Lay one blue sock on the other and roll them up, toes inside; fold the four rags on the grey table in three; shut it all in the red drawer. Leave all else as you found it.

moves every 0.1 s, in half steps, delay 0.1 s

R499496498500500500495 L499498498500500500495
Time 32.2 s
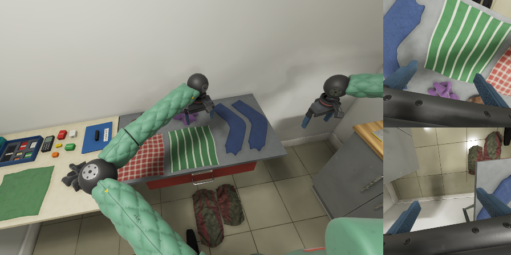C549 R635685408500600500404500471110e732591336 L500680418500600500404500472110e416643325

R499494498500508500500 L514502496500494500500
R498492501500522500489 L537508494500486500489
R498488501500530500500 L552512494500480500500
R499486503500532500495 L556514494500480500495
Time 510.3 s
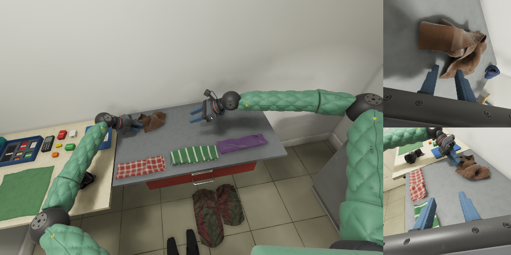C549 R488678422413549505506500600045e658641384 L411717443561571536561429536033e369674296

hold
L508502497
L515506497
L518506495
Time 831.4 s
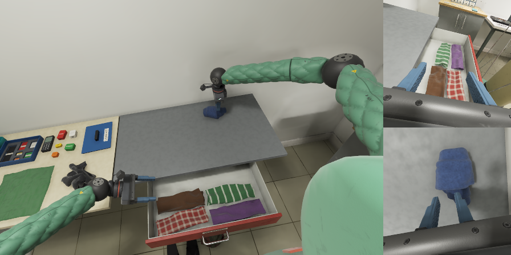C549 R528705465500600500495500600030e626606396 L450697339592537515516500401079e352617229

R554498519497494507495
R553498522500494507500
R552500521500494507500
R542506516499494506500
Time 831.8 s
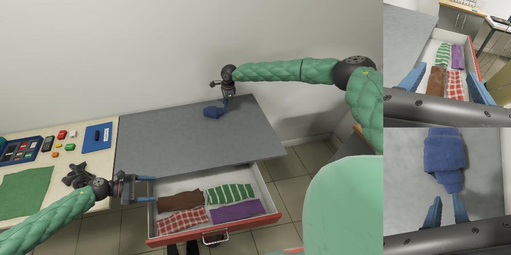C549 R539705470494600499490500600022e635607394 L450697339591538515516500401079e352617229

R533510514499496506496
R526512514501496504500
R526510514501496504500e491516501
R525510512501496504500e491514501
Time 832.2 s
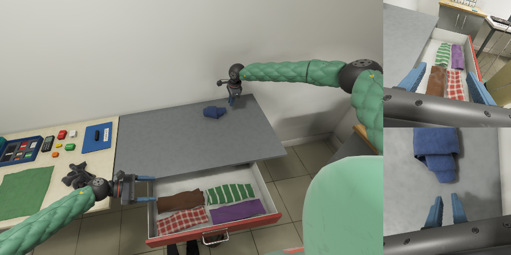C549 R547707474491600498486501599018e640610392 L450697339591537515516500401079e352617229

R525512512501496504497
R519522507
R511528505499498503500
R505530504499500503500
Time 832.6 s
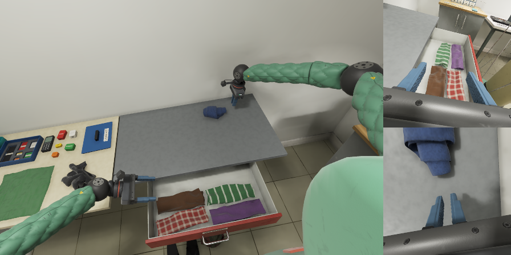C549 R551711476488599498484500599015e641612391 L450697339591537515516500401079e352617229

R504526502499500503500
R504516499
hold
hold
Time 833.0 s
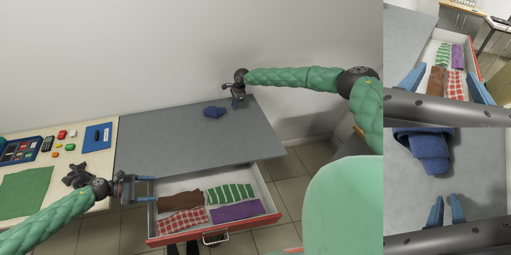C549 R552717477486599497483501599015e640616391 L450697339591537515516500401079e352617229

hold
R503498498498502508500 L514496539498500508496
R502498496498502518500 L524494580497500517491
R504500499497502521500 L533492596498500518500e510506609
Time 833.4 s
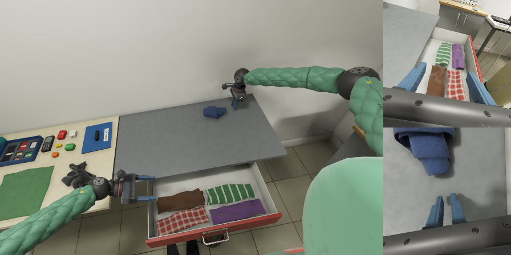C549 R552717477484599497484501599015e641617391 L451697342591540515516500401076e352618232

R502500499497502521500 L531494593498500518495e513496609
R502496496497502521500 L528492592498500518500
R501494494497502521500 L528492589496500519495
R501494494497504521500 L528492589496500519500
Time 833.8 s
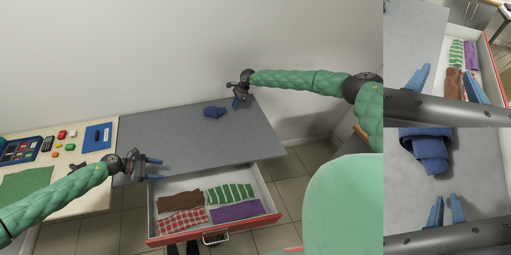C549 R552717477469595495485500599015e647621388 L457696363585552514516500401065e354617253

R503496498499504520500 L528494589498500518497e532486613
R503498498498502518500 L531498590499502517500e538486614
R501498497499502517500 L533504586499502517496e543484615
R501500494498502516500 L533506582498502516500e548486612
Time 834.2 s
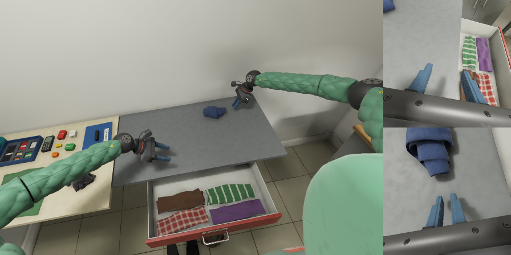C549 R552717477455589494487500599015e652625385 L463696383577563511515500401057e360613276

R502496496498502516500 L534504580498502516497e553490609
R501494497500502514500 L534504580499500517500e558490605
R499498496499502513500 L533506579499500517497
R499496496497502514500 L533506582498502516500
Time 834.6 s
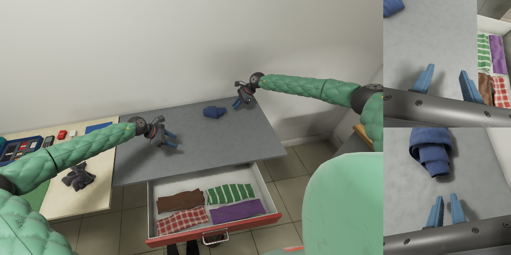C549 R553717476445583494489500599015e656630383 L470698402569572509513500401050e370609297

R501498494498502516500 L532508580498502516496
R501496497500502514500 L532506580499502517500
R501496497500502514500 L533504582499502517497
R499496496500502514500 L531504583498500516500e587500591
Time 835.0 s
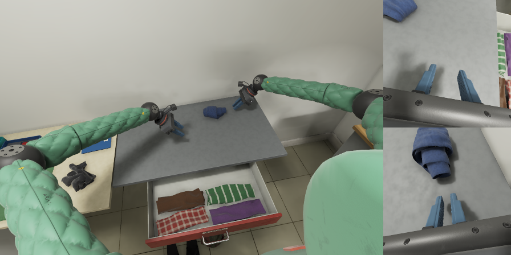C549 R553717476437577494491500600015e658634380 L477700420560580507512500401043e383606316

R499496496497502514500 L532506580498500516496e590504584
R499494496497502514500 L531504583499502517500e596510583
R499494496500502514500e483524499 L529506579499502517500e598514579
R499498496499502513500 L527510569499502513500e595524567
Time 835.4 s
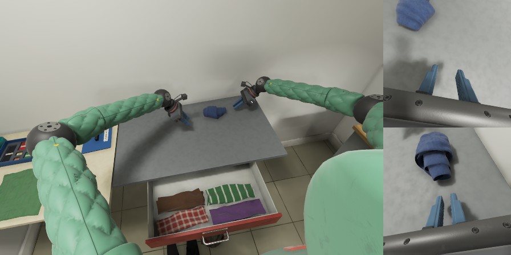C549 R553717476429570494492500600015e660639378 L484702439550586505510499401036e400604333

R499492498501500512500 L524514558501502509496e588528557
R498498494501500509500 L521524549501502509500
R498496494500502507500 L519520550501502509500
R498494497498502508500 L520518552499502510500
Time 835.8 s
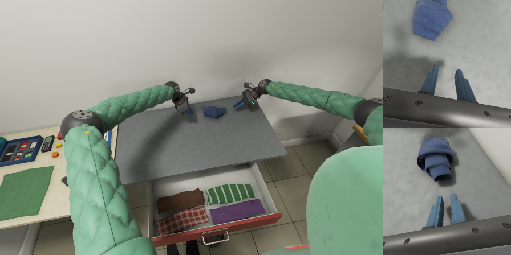C549 R553718476423563494493500600015e661641376 L490706453543590503509499400032e416606344

R501498497499502510500 L522518550499502510496
R501498497499502510500 L523520552502502511500
R499496496501500509500 L519520547501502509500
R497494495502500506500 L512516528502500506500
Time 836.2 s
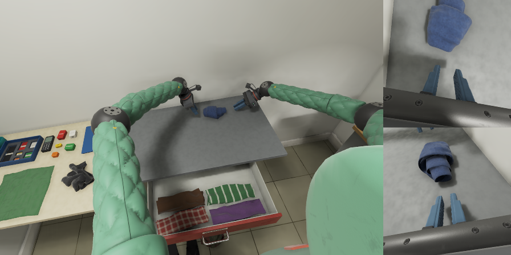C549 R554718475418558495494500600015e662644375 L495711466536593502507499400028e434612352

R498496497499500503500 L504516507
R496494498499500503500 L498512501
R498494497499500503500 L501512502
R501496497499500503500 L503514501500500500500
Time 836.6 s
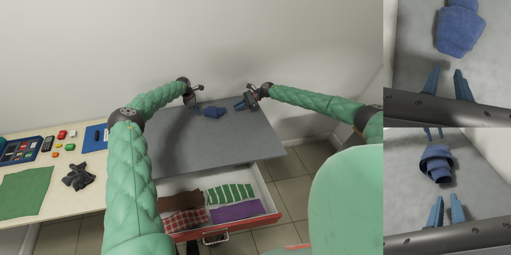C549 R553717475416555495494500600015e662646374 L497715470534594502507500400028e441616355

R500498500499500503500 L504514499
R499498498
L499498498
hold
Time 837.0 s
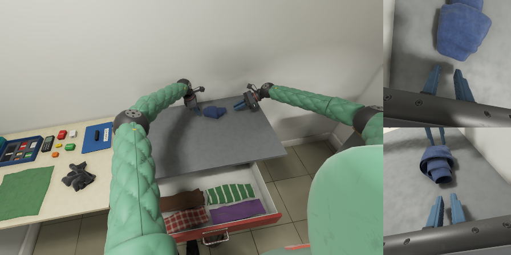C549 R553718475415553495494501600015e662647374 L498718471534594502506499400028e444619355

hold
L499496496
hold
R496496498
hold
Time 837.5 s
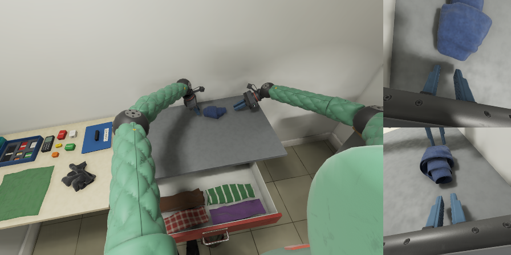C549 R553718475415553495494500600015e662647374 L498718471534594502506500400028e444619355

hold
hold
R492498496503500486503 L499498496
R485502496504498473504 L501500497
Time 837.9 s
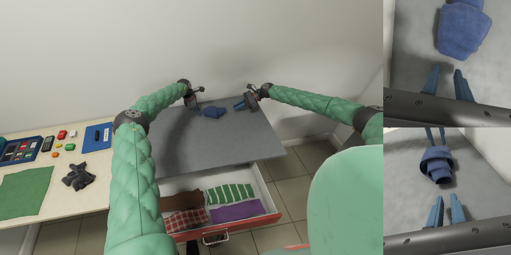C549 R553718475415553495494501600015e662647374 L498718471534594502506500400028e444619355

R481502496503496469500 L502500496
R482504495502498467503 L502500496
R485504496502498467500 L501500497
R488502496504498466500 L502500496
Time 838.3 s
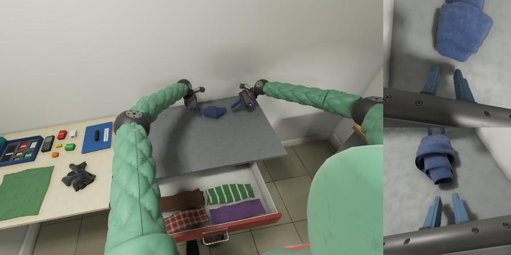C549 R549719475429570495493500600022e658638379 L498719471534594502506500400028e445619355

R486502497504498466500 L502500496
R485500496503498469500 L502500496
R485500496502498474500 L502500496
R488500496501500480503 L502500496
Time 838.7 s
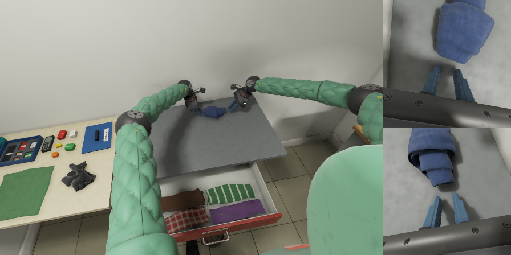C549 R546721474448585496491499600022e652629384 L499720471534594502506500400028e446620355

R488500496501500483500 L502500496
R489498498502500484500 L502500496
R487498494502500484500 L502500496
R487496494503500486500 L501500497
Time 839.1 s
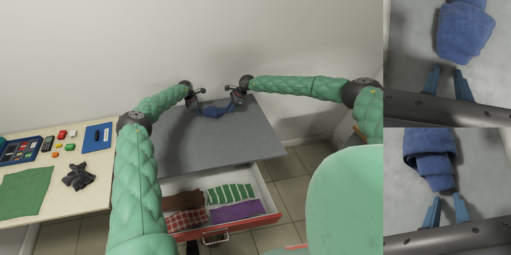C549 R544722474460591496491500600025e646625388 L500721471534594502506500400028e446621356

R489496498502500492500 L501498497
R489498498
R489498495 L499496496
R489496495
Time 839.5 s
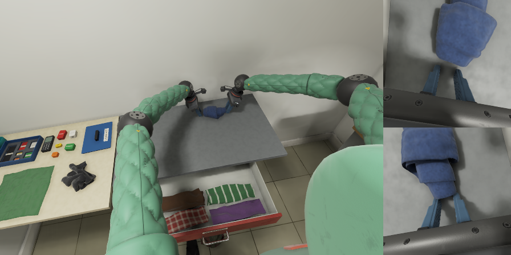C549 R541722474466594497491500600025e643623389 L500722471534594502506500400028e447621356

R488494496
R489494498
R491496497
R491496497
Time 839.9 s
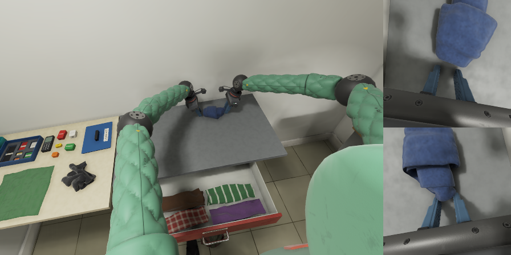C549 R539722474466594497491500600025e641623390 L500722471534594502506500400028e447621356

R488496496
R488496496
R488496496
R489496495e467510508
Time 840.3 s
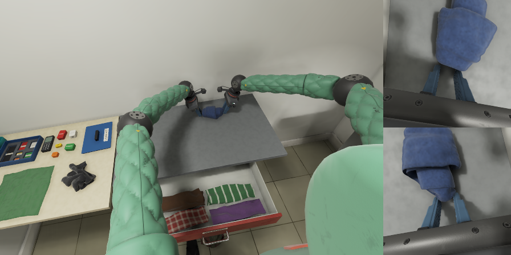C549 R537722474466594497491500600025e640623390 L500722471534594502507500400028e447621356

R489496495
R489494498
R489496498
R491496497
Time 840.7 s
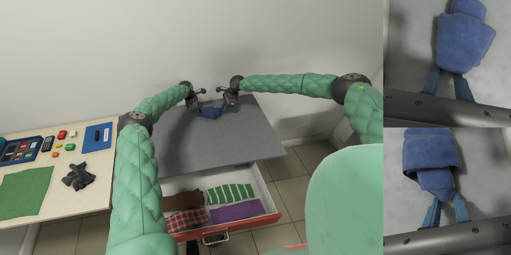C549 R535722473466594497491500600025e638622391 L500722471534594502506500400028e447621356

R493496497
hold
hold
hold
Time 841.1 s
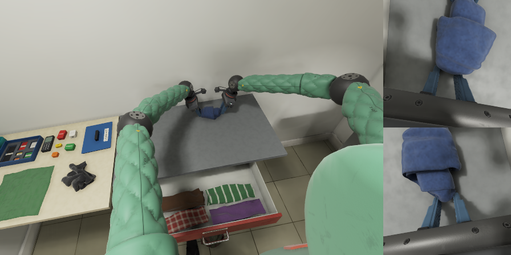C549 R533722473466594497491500600025e637622391 L500722471534594502506500400028e447621356

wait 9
R496496498
R492496496
R489496495
R491496497 L499496496503502501500
R491496497
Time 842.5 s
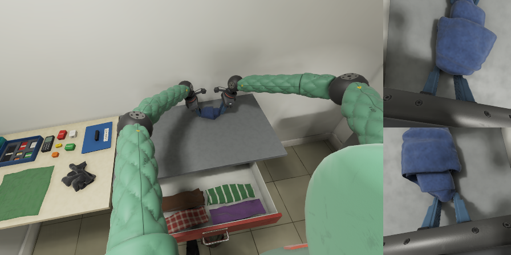C549 R532722473466594497491500600025e636622391 L500722471534594502506500400028e447621356

R491496497
R491496497499500498500
R491496497
R488496496
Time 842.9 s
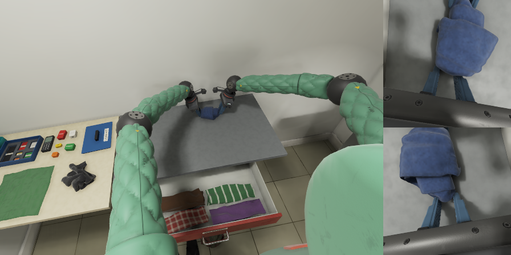C549 R530722473466594497491500600025e634622392 L500722471534594503506501400028e446621356

R491496497
R491496497
R491496497
hold
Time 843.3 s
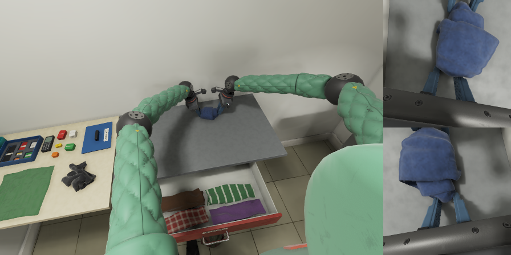C549 R528722473466594496491500600025e633623392 L500722471534594503506501400028e446621356

hold
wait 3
L497494495
hold
hold
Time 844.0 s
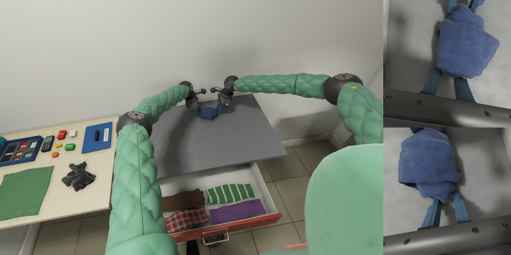C549 R528722473466594496491500600025e632623392 L500722471534594502506501400028e446621355

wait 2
R496496498
R493496497 L501496497
R492496496
R492496496503500501500 L501496497499498498500
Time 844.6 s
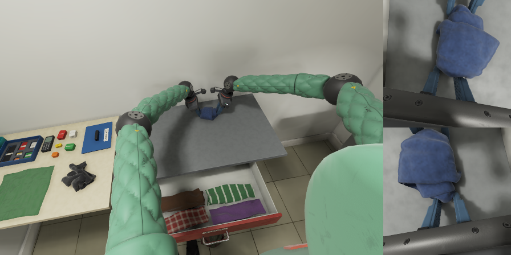C549 R527722473466594496491500600025e632623392 L500722471534594503506501400028e446621355

R492496496
R493496497 L501498497500500500500
hold
hold
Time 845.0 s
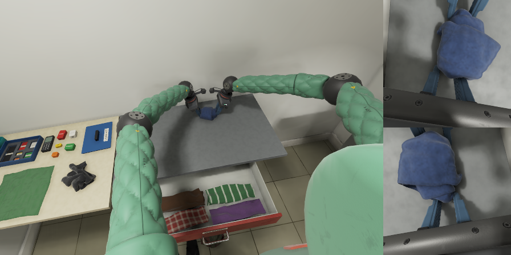C549 R526722472466594497491499600025e631623392 L500722471534594502506500400028e447621356

hold
R503494498 L495492496
R506492498 L489490495
R509492499500498500500 L487490494
R511494498499498498503 L488490496500500500503
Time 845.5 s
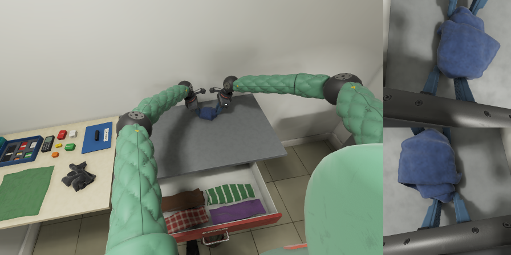C549 R526722473466594497491499600025e632622392 L499722471534594502506500400028e446621355

R511494498 L488490496
R509490499500500500507 L487488494501500502504
R509482499501500497500 L482478488502500499500
R509472499501500494504 L481466482501500494500
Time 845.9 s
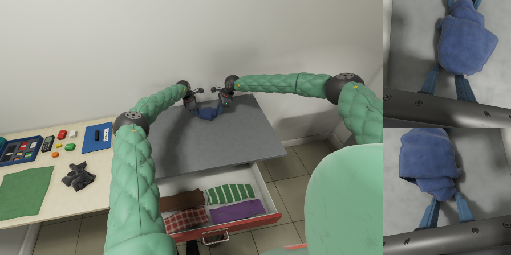C549 R528721473466594496490500599032e633622392 L497721471534594502506500400032e444620355

R506466498501500494500 L476462478500500493500
R505468497501500494504 L476464478500500493504
R506468498500500493500 L477464479
R506470498500500493510 L476464475501500494505e481494493
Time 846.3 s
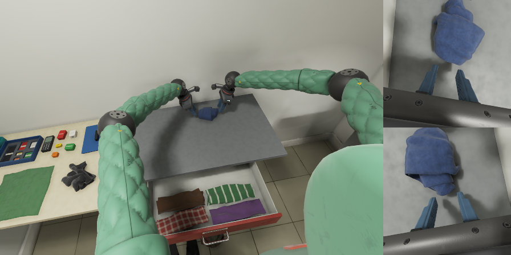C549 R530715473470595497490500599040e635618392 L492714467538592503506500400036e433615352

R499474496500502493500 L472468454501498490500
R494476492502504492510 L463474431500498486505
R489478491502504492500 L461472420501498483500
R489480491500502493510 L461474420501496483505
